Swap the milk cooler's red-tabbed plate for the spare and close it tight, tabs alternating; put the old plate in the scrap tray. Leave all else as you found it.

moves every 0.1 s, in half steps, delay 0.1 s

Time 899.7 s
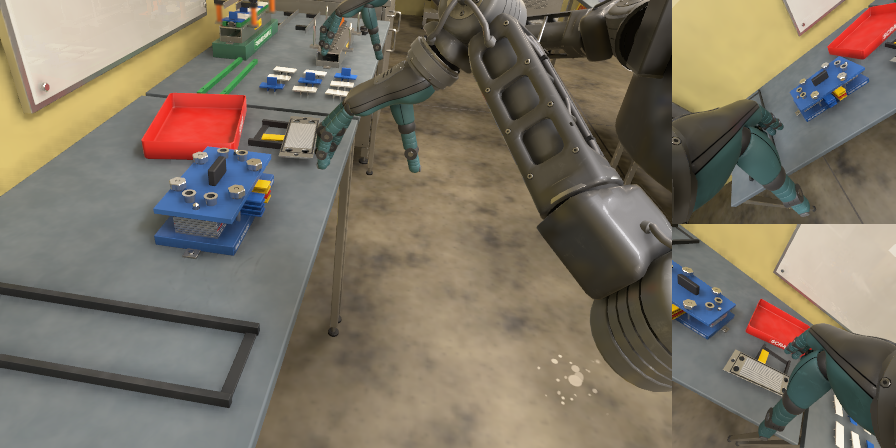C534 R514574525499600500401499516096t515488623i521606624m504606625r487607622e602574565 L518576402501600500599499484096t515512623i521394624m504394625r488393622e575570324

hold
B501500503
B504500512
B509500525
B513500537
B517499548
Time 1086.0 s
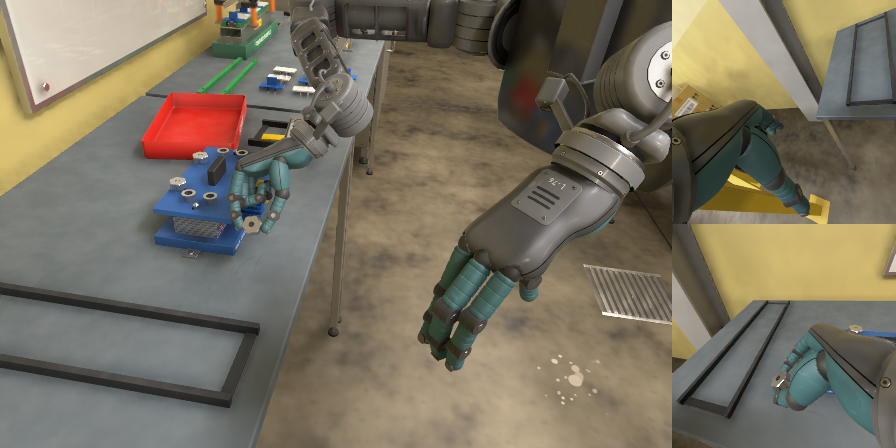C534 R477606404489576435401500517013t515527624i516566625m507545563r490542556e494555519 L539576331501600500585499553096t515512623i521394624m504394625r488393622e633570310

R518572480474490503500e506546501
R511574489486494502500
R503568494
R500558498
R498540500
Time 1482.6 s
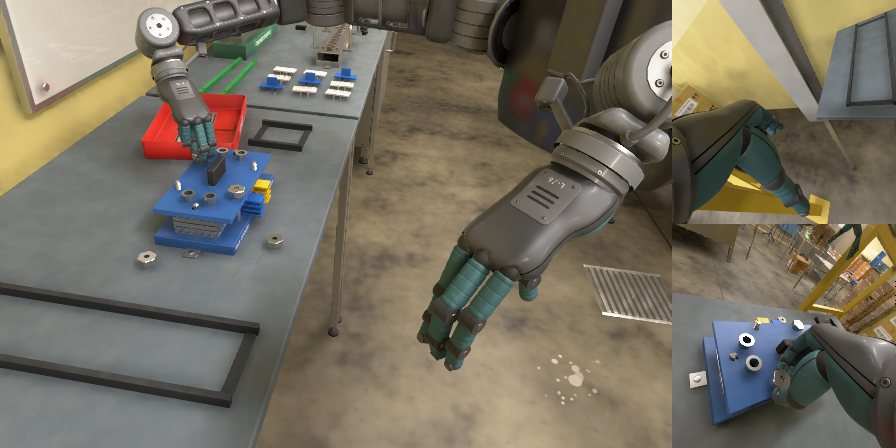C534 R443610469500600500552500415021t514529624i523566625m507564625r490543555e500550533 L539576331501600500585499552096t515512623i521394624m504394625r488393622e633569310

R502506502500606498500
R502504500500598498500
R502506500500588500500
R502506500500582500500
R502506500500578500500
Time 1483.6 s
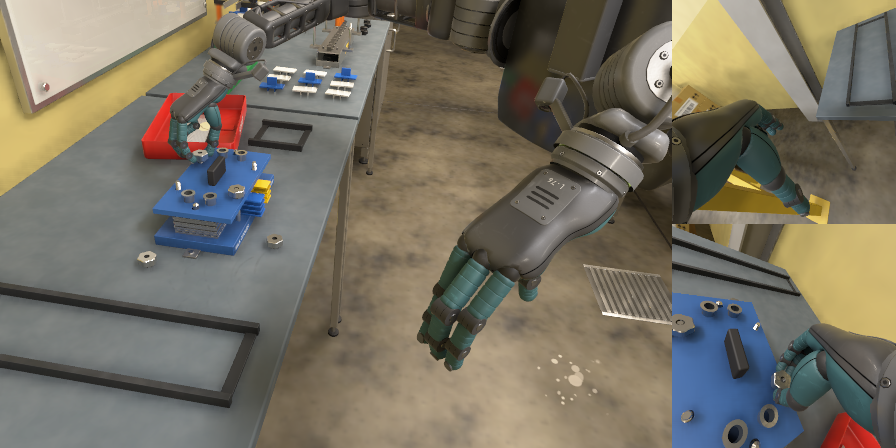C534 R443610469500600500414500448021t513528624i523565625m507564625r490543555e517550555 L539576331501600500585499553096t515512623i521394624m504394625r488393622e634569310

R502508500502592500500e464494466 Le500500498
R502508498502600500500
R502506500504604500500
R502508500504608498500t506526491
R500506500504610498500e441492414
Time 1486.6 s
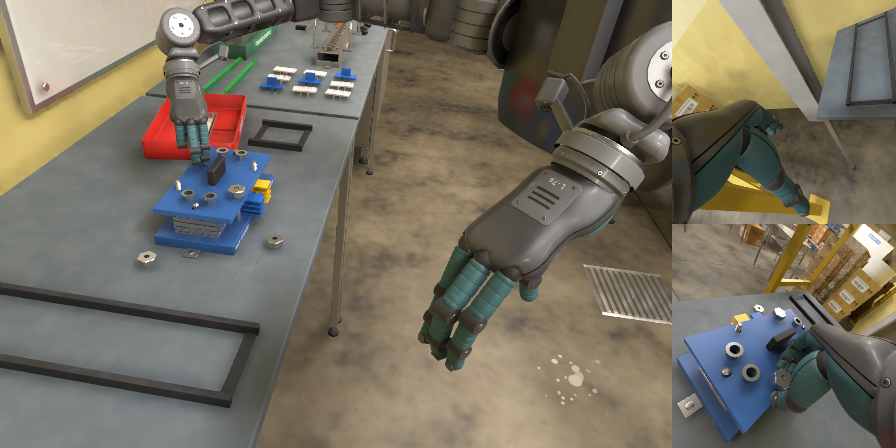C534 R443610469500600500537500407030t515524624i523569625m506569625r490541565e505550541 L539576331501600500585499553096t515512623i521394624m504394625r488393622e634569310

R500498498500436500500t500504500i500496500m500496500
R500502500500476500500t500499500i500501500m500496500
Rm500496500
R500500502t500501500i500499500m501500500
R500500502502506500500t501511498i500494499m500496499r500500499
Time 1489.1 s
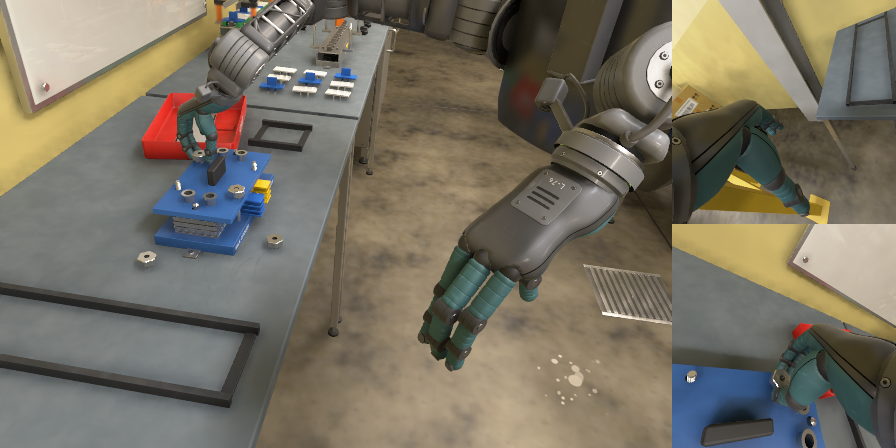C534 R443610469500600499425501566021t515528624i523565625m506563624r490543556e502547537 L539576331501600500585499553096t515512623i521394624m504394625r488393622e634569310

R498500498504586502500t503513497i499494499m500496499
R496502498502546502500t500501500i501500500m501500500e483500460
R496502500500492500500t500498500i500502500m501502500
R496502500500438500500t501496500i500504500m501504500
R498502500500404500500t501496500i500505500m500504500
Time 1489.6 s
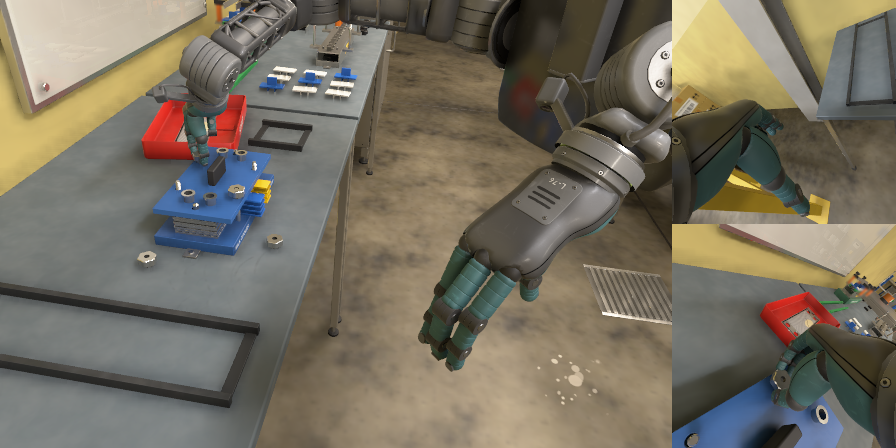C534 R443610469500600499455500589026t514525624i524567625m506565625r490543556e496547525 L539576331501600500585499552096t515512623i521394624m504394625r488393622e634569310

R502502500500392500500i500502500
R502500500498392500500m500502500r500499501
R502500500498392500500i500500501m500502500r500499505
R500498500498394500500i500501500m500502500r500499505
R500498500498398500500i500501500m500502501r500499505
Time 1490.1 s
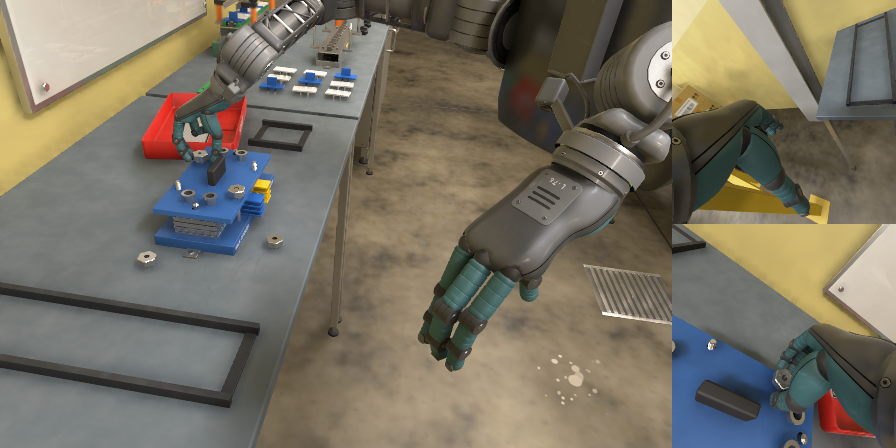C534 R443611469500600501401500513032t515522624i524570626m506569625r490542559e508549545 L539576331501600500585499552096t515512623i521394624m504394625r488393622e634569310

R500498500496406500500r500499505
R500500500496414500500r500499504
R498498500496420500500r500499504
R498498500498424500500
R498500502498426500500
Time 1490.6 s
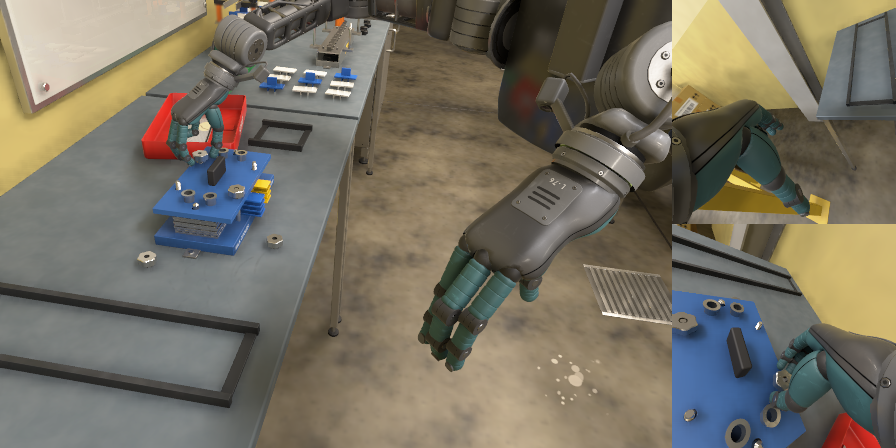C534 R443610469500600500423500437033t515523624i523571625m506571625r490541565e517550555 L539576331501600500585499553096t515512623i521394624m504394625r488393622e634569310

R498500500498426500500
R498500500498424500500e477494479 Le498500500
R498500500500422500500
R498496498498418502500
R500500498500406500500
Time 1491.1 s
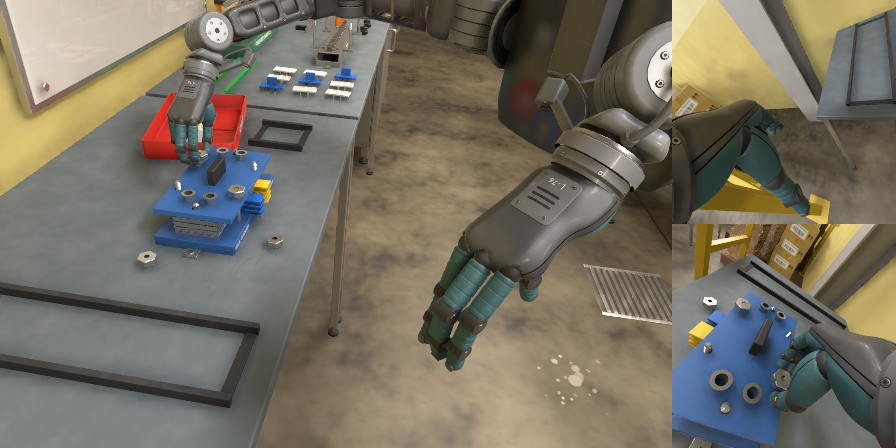C534 R443610469500600500481500402034t515522624i523571625m506571625r490541566e513549551 L539576331501600500585499553096t515512623i521394624m504394625r488393622e634569310

R500500498500398500500t500505500i500496500m500495500e443500430
R500500498498394500500
R500498500498400500500t500505500i500496500m500494500e445498414
R500500500500434500500t500504500i500496500m500494500
Rt500501500i501500500m500499500
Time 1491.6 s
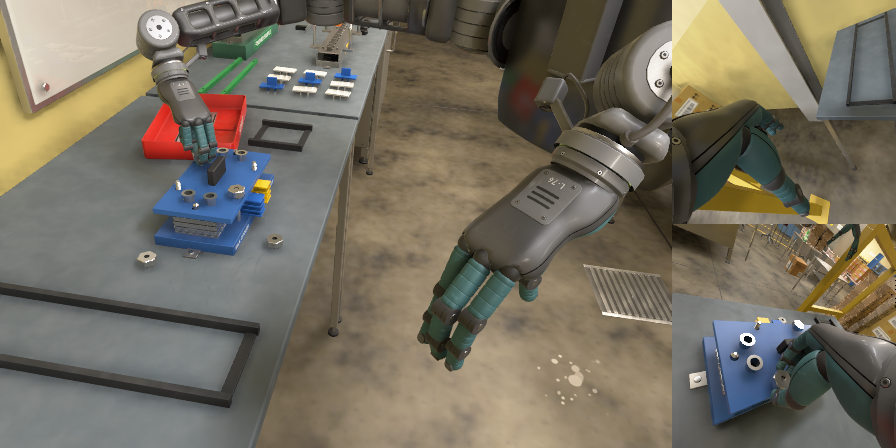C534 R443610469500600499564499423025t515526625i524567625m506566626r490541566e500549533 L539576331501600500585499553096t515512623i521394624m504394625r488393622e634569310

Rt501510498i500496499m500496498r500500499
Rt501519494i499492497m500492496r500500497
R500502500502508500500
R502502502502544500500i498491498m500491497r500500497
R502502502500582500500t501517495r500500497
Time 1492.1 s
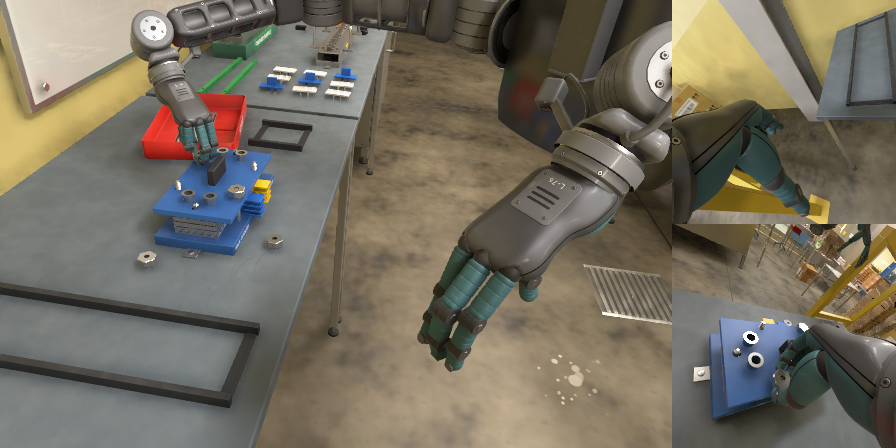C534 R443610469500600500564500423022t515528624i524566625m506565625r490541564e498549530 L539576331501600500585499553096t515512623i521394624m504394625r488393622e634569310

R502502502500602500500t502518495m499491497
R502502502500606500500t503520494i499490497m499489496r500500497
R502502500500598500500t504523493i498489497m500488495r500501497
R502504500500588500500t504525492i498488497m500487495
R502504500500582500500r500501497
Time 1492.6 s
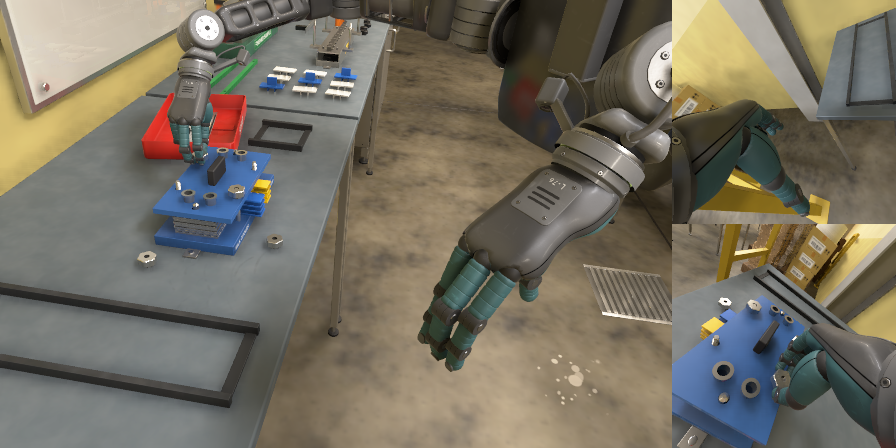C534 R443610469500600500480501402021t514529624i524565625m506564625r490541559e511549549 L539576331501600500585499552096t515512623i521394624m504394625r488393622e634569310

R502504500500578500500i498488496
R502504500500574500500t503525491r500501498
R504504498502574500500
R502504500502574500500
R502504500502576500500
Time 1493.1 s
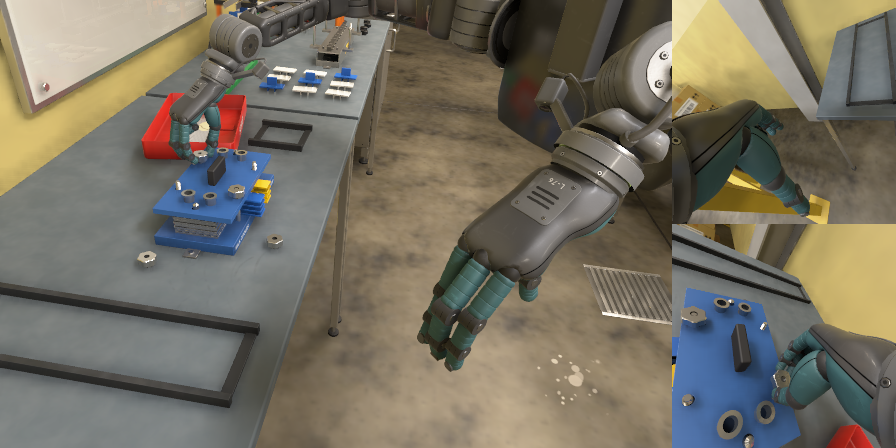C534 R443610469500600500422500438021t514529624i524565625m506564625r490543556e518550555 L539576331501600500585499553096t515512623i521394624m504394625r488393622e634569310

R502506500502582500500
R502506500502592500500e463490464 Le498500500
R502506500502600498500
R500504500504604500500
R500504500504606500500e440486421
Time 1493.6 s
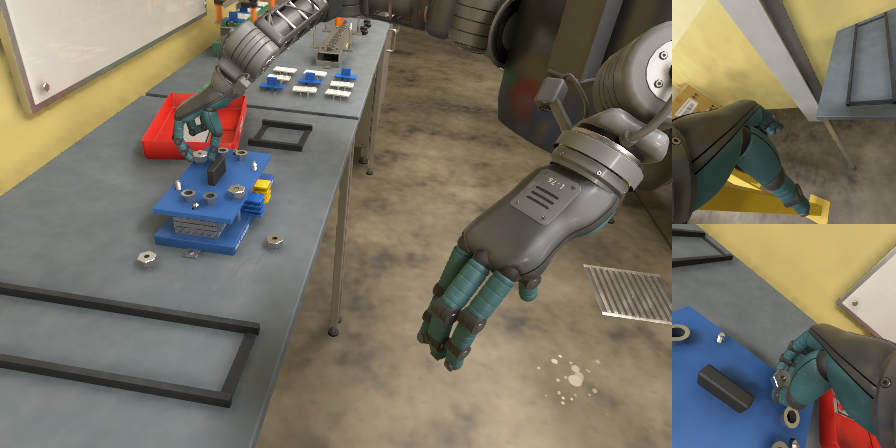C534 R443610469500600499401500514021t514529624i524565625m506564625r490543556e511548549 L539576331501600500585499553096t515512623i521394624m504394625r488393622e634569310

R500504502504608500500
R500504502504608498500
R500504502504608498500
R500502502504586500500t502513497i499494499m500494498
R500502502504546500500t500501500i500501500m500500501
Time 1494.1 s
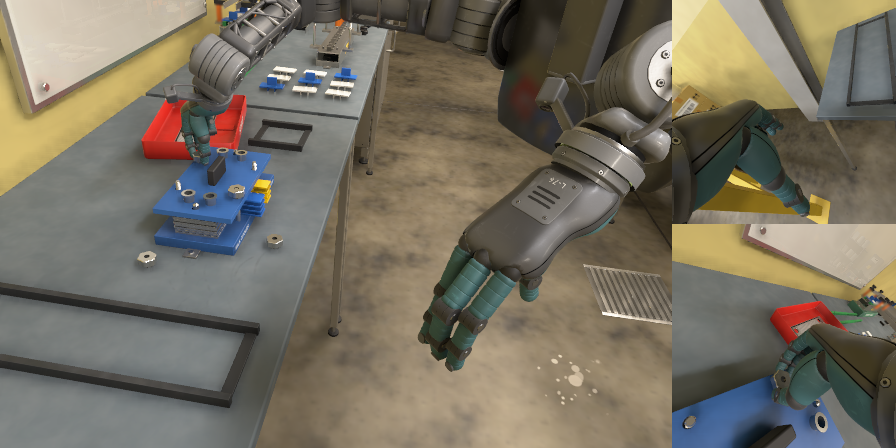C534 R443610469500600499455501589021t514528624i524565625m506564625r490543556e497547528 L539576331501600500585500553096t515512623i521394624m504394625r488393622e633569310

R500504502502492498500t500498500i500502500m500502500e500496500
R500504502500438498500t500497500i500505500m500504500
R500502502500406500500t501495499i500506500m500507499r500499502
R502502502500396500500m500506499r500499505
R502500500498394500500t501498500i500502500m500504500r500498506
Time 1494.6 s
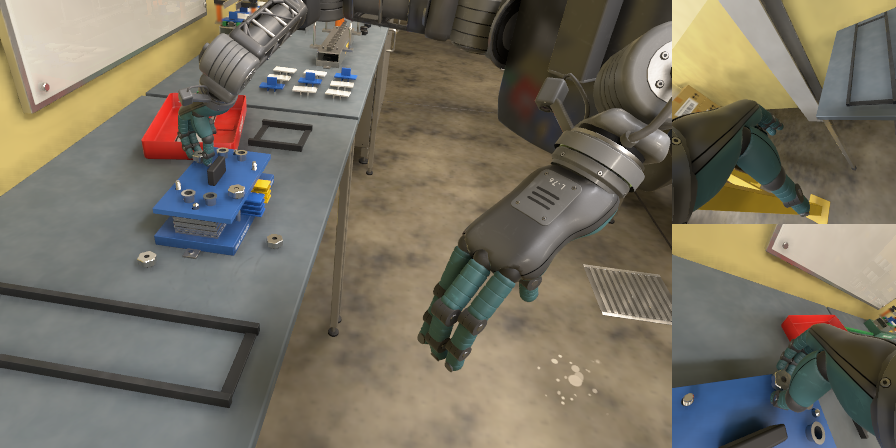C534 R443611469500600500426500567032t515523624i524570625m506569625r490542557e499547532 L539576331501600500585499552096t515512623i521394624m504394625r488393622e634569310

R502500500498394500500m500501500r500498506
R502500500498394500500r500499505
R500500500498396500500t500501500
R498498500498402500500
R498498500498412500500
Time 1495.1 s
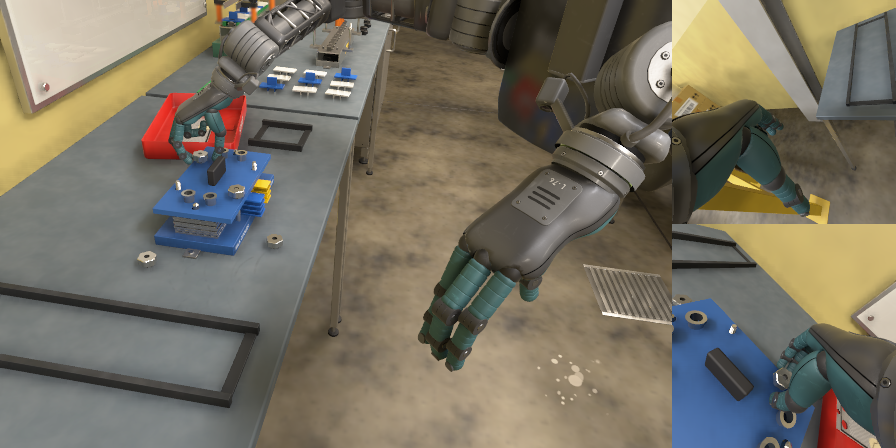C534 R443611469500600501402500478035t515522624i524571625m506572625r490540565e513549551 L539576331501600500585499552096t515512623i521394624m504394625r488393622e634569310

R498498500496420500500r500500501
R498500500496424500500
R498500502498428500500
R498498500500428500500
R498498500500426500500e478492481 Le498500500
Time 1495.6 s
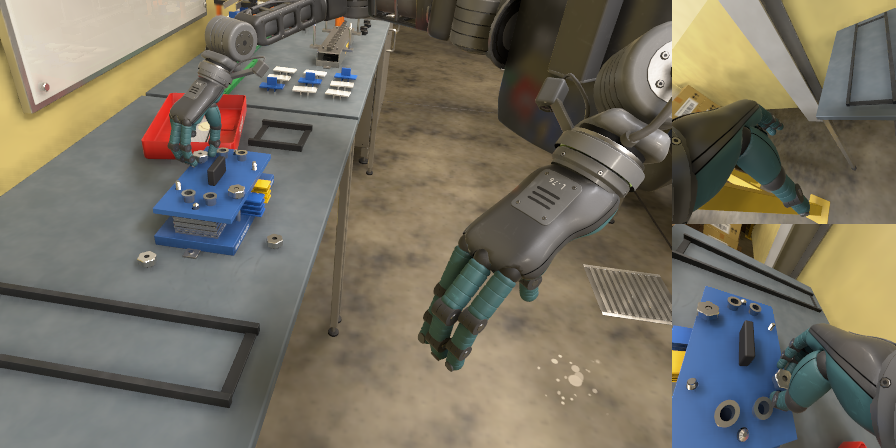C534 R443611469500600500441500419034t515523624i524571625m506572625r490540566e517550555 L539576331501600500585499553096t515512623i521394624m504394625r488393622e634569310

R498500500498422500500
R498498500498420502500
R500502500500410500500
R500500498500400500500t500504500i500496500m500496500
R500498498498394500500e440498419
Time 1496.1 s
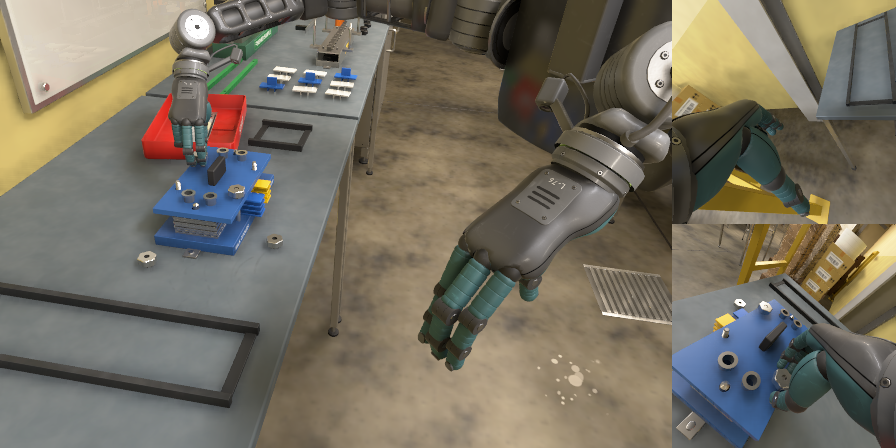C534 R443611469500600501513500401034t515523624i524571625m506572625r490540566e509549546 L539576331501600500585499553096t515512623i521394624m504394625r488393622e634569310

R500498498498404500500t500504500m500496500 Le500502500
R500500498500440500500t500504500i500496500m500496500
Rt500499500m500496500
Ri500499500m500496500
Rt500502500m501500500
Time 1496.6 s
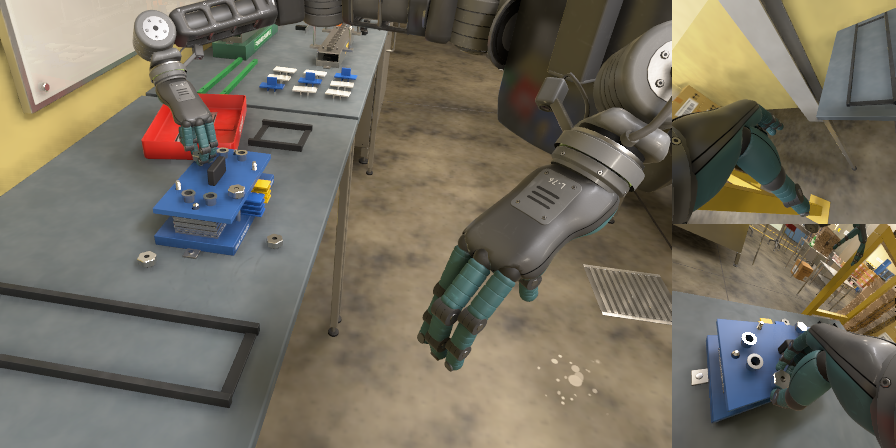C534 R443610469501600500563499423026t515525624i524566625m506566625r490540566e499549531 L539576331501600500585499553096t515512623i521394624m504394625r488393622e634569310

Rt501513497i499496499m500497498r500500498
Rt502522494i499491498m500492497r500500497
R500502502t502526491i498488496m499488495
R500502502r500500497
Rt503524492i498487496r500500497
Rt504524492
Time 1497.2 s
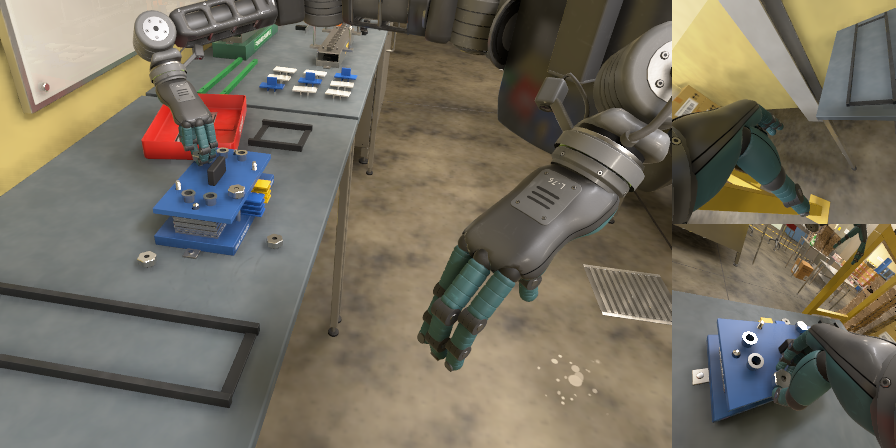C534 R443611469501600500563500423022t514529624i523566625m506565625r490540563e499549531 L539576331501600500585499553096t515512623i521394624m504394625r488393622e634569310

Rr500501497
hold
R500502502500526500500t504523493i499488497r500501497
R500502502500568500500t504521493i499489497m500489496r500501497e536492562 Le500500500
R502502504502596500500m500490496
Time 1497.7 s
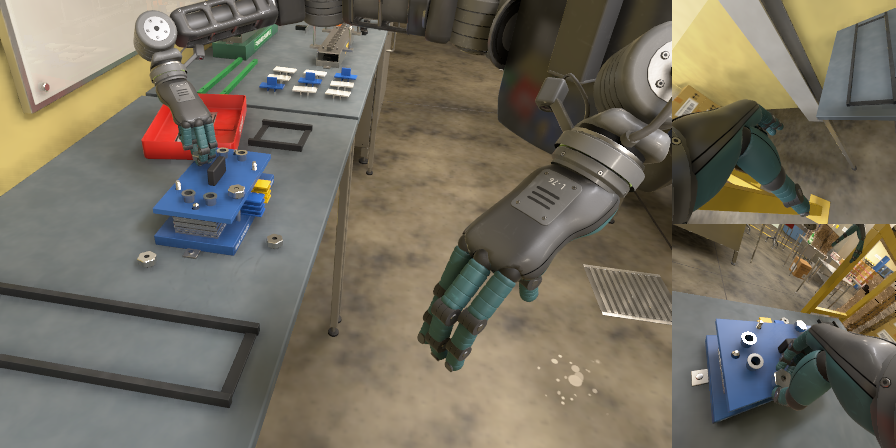C534 R443611469500600500558500418022t515529624i524566625m505565625r490541559e500549533 L539576331501600500585500553096t515512623i521394624m504394625r488393622e634569310

R502504502502606500500t503520494r500501498
R502504502500600500500t503519494r500501499
R502502502498590500500m501491497
R502502500500582500500
R504504500500578500500m500492497
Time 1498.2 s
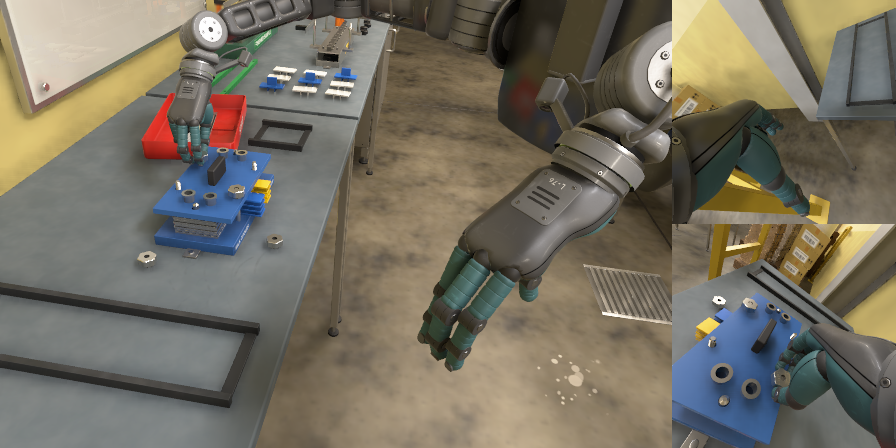C534 R443611469500600500475500403021t515529624i525566625m505564624r490543556e513549551 L539576331501600500585499552096t515512623i521394624m504394625r488393622e634569310

R504504500500574500500t503519494
R504504498500574500500
R502504498500574500500
R502504498502574500500
R502504498502580500500
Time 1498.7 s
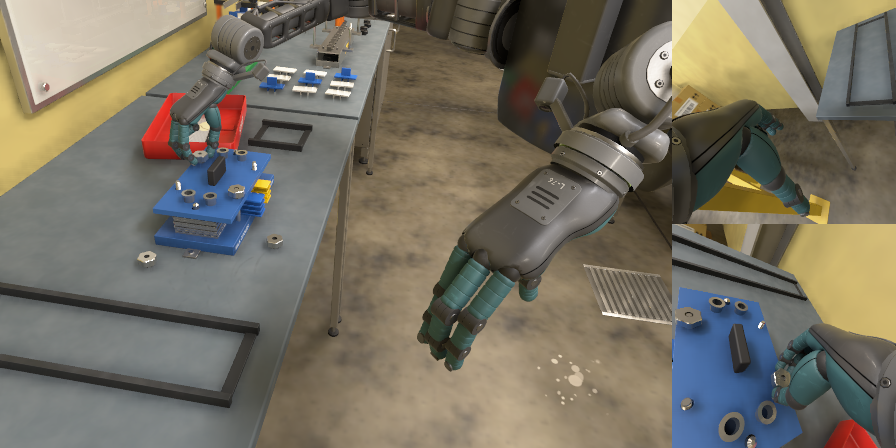C534 R443611469500600500419500441021t515529624i525566625m505564625r490543556e518550555 L539576331501600500585499552096t515512623i521394624m504394625r488393622e634569310

R502506500502590500500e466490468 Le500502500
R502506500502598500500
R500504500504602500500
R500504500504606500500
R498504500504606500500e442484416
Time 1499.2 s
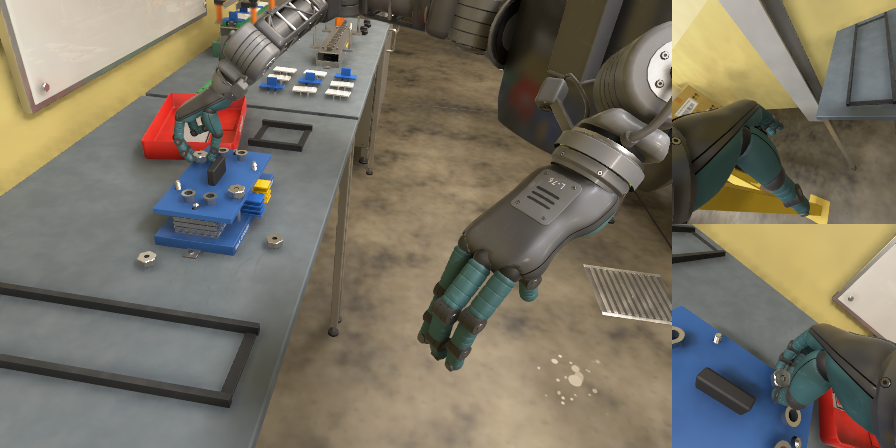C534 R443610469500600499402500519021t515528624i525566625m505564624r490543556e509548546 L539576331501600500585499553096t515512623i521394624m504394625r488393622e633569310

R498504500502606500500
R498502502502608500500
R498502502504596500500t503513497i498494499m500496499
R498502502504556500500t501503500i500499500m500499500
R498502502502508500500t501499500i500502500m500502500
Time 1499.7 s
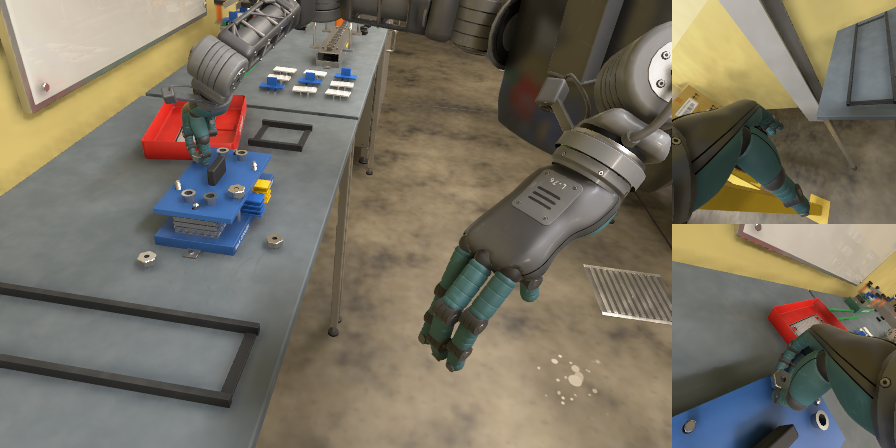C534 R443611469500600499457501590022t514527624i524565625m505563624r490543556e496547526 L539576331501600500585499553096t515512623i521394624m504394625r488393622e633569310

R498504504500456500500t501497500i501504500m500504500e514490531
R500504502500416498500t501497500i500505500m500505500
R502502502500400498500
R504502502500396500500
R502502500498396500500t499499499
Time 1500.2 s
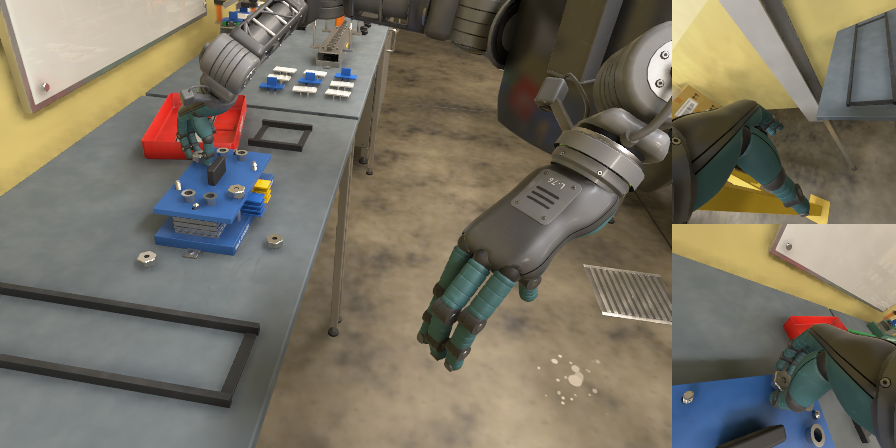C534 R443611469500600500424501565031t515523625i524569625m505568625r490543556e501546534 L539576331501600500585499552096t515512623i521394624m504394625r488393622e633569310

R502502500498396500500
R502502500498396500500
R502500500498398502500t499499500
R500498500498406502500
R498498500498416502500t499499500
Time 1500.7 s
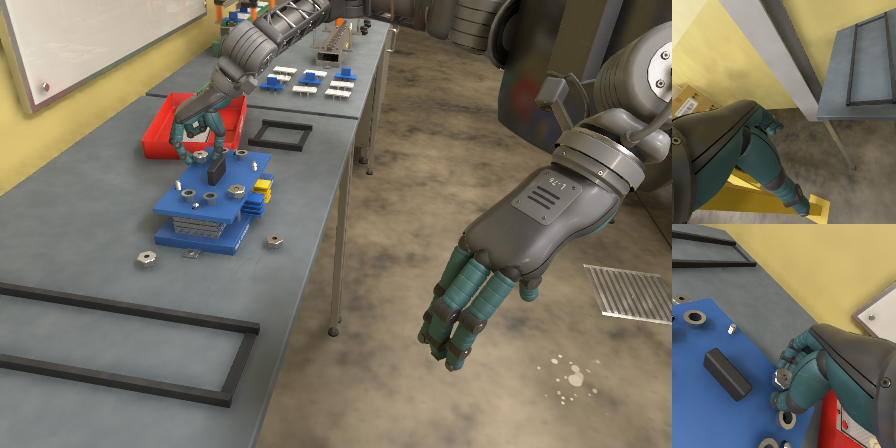C534 R443611469501600500403501478032t515522624i524570625m505569625r490543556e514549552 L539576331501600500585499552096t515512623i521394624m504394625r488393622e633569310

R500500500496422500500i500497499
R502500498496424500500i501496499
R505500495498424500500i501494499
R500500498498426500500t501500500i500499500m500501500r500498504
R496498500500424500500t501499501i499502501m501502501r500497510e473490475 Le500498500
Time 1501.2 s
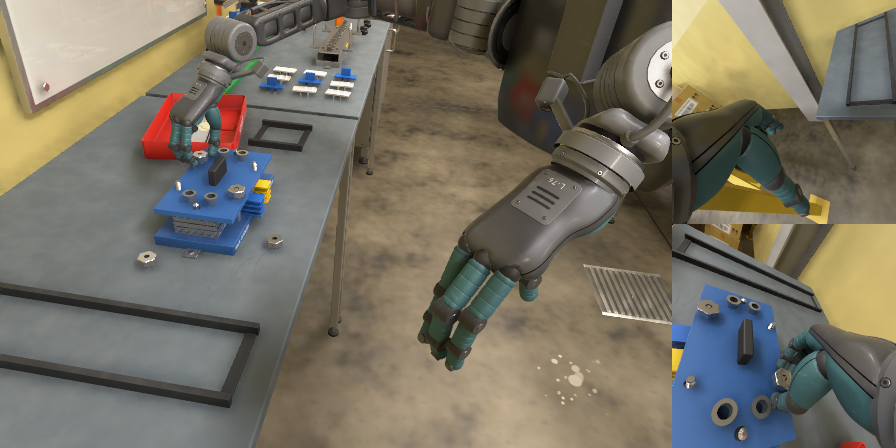C534 R443611469500600500442500419032t514522624i525569625m505569625r490543556e517550555 L539576331501600500585499553096t515512623i521394624m504394625r488393622e633569310

R498498500500420500500t501501501r500499506
R498498500500412502500r500500506
R500502500498402500500t500505500i500495500m500495500
R500500498498398500500t500506500
R500498498498406500500i500494500m500495500e447498424
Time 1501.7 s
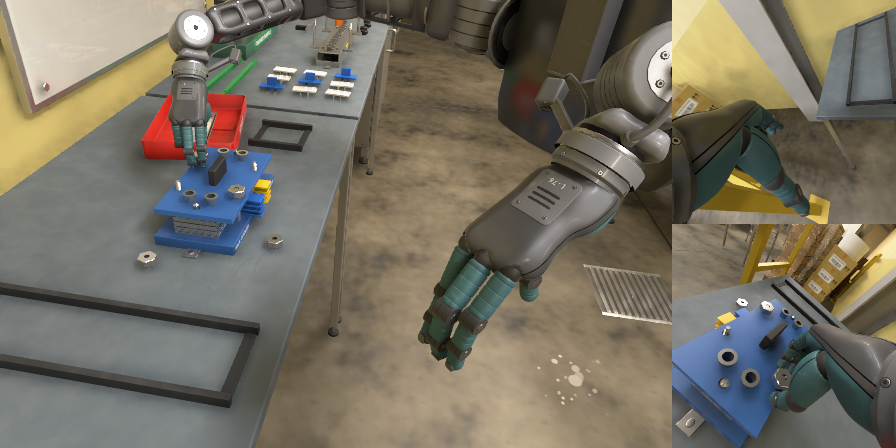C534 R443611470500600500515500401032t515523624i524570626m506570625r490541565e507549544 L539576331501600500585499553096t515512623i521394624m504394625r488393622e634569310

R500500500500442500500t500505500i500499500m500500499
Rt500503499i500497499m500498499
Rt501511497i499494498m500495498r500500498
Rt502517495i498489497m500490497r500500497
R500500500500510500500t503518494i498489497m500490496
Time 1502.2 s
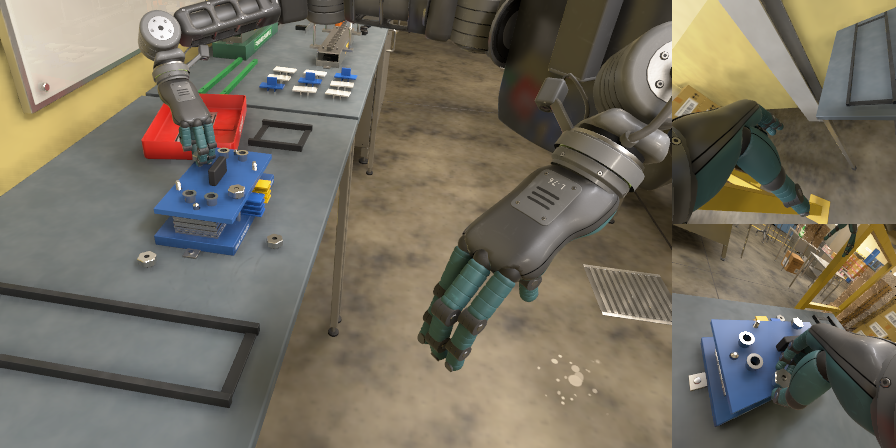C534 R443611469500600500556499417023t514528624i524567625m506567625r490541565e500549533 L539576331501600500585499552096t515512623i521394624m504394625r488393622e634569310

R500502500502546500500m500490496r500500497
R500502502502582500500t502518494m500491497r500500497
R500502502500600500500
R502502502500600500500i499489497r500501497
R502502502500590500500
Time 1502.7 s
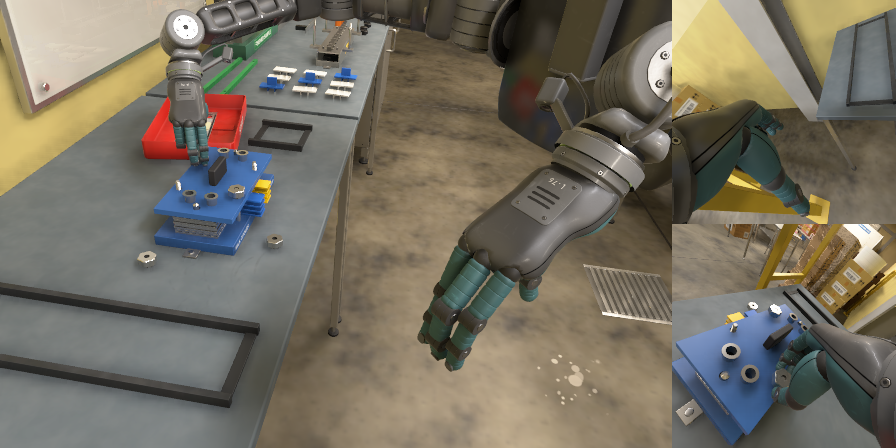C534 R443611469500600501510500401022t515529624i524566625m506565625r490541561e508549545 L539576331501600500585499552096t515512623i521394624m504394625r488393622e634569310

R500502500500582500500
R502502500500578500500i498490497r500501497
R502502500500574500500
R502502500500572500500
R502502500502574500500
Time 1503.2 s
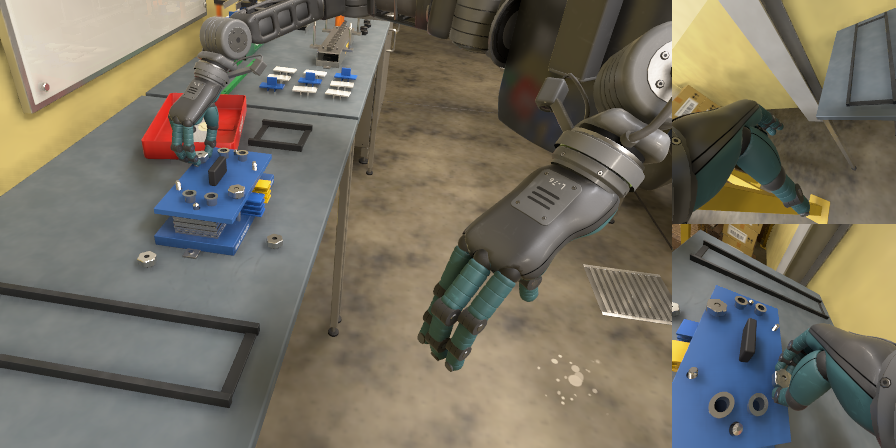C534 R443611469500600500439500421021t514529624i524565625m506565625r490542557e517549555 L539576331501600500585499553096t515512623i521394624m504394625r488393622e634569310

R502504500502578500500
R500504500502580500500
R500504502502588498500e468490470 Le500500498
R500504502502598498500
R500504502502604500500t504519494r500501500
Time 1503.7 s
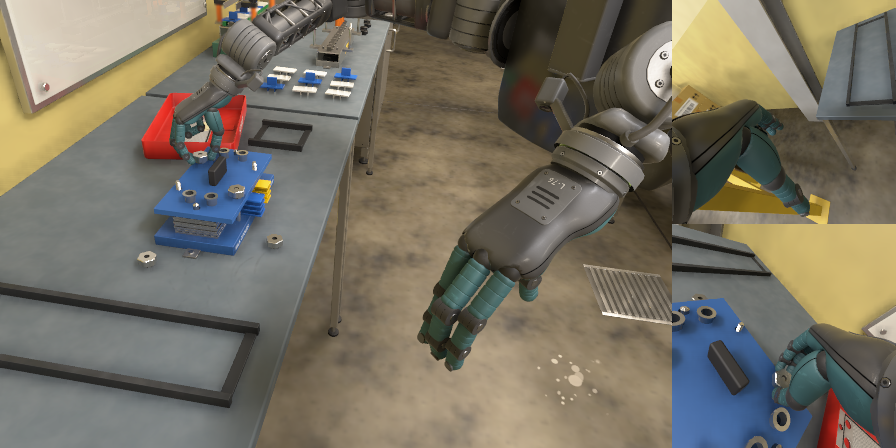C534 R443611469500600500402500481021t514529624i524565625m506565625r490543556e514549552 L539576331501600500585499552096t515512623i521394624m504394625r488393622e634568310

R500504502502604500500
R500504502504604500500e442484416
R498502502504604498500
R498502502504604498500
R498502502502598498500t502515496i499493498m500495498
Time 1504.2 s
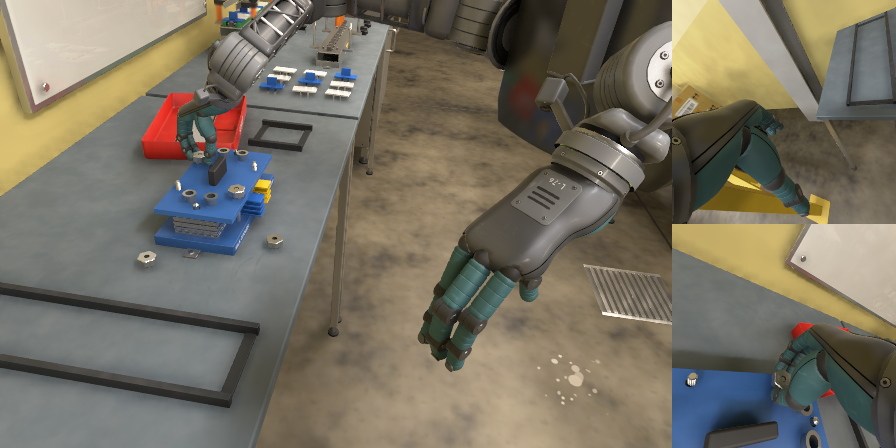C534 R443611469499600499427500568022t516527624i524565625m506564624r490543556e500545534 L539576331501600500585499553096t515512623i521394624m504394625r488393622e634569309

R498502502502564500500t501505499i500498500m500498500
R500502502502520500500t500499500i500502500m500501500
R500502504500464498500t501498500i500504500m500503500
R500502504500420498500t501497500i500505500m500505500e527492559
R502504502500400498500
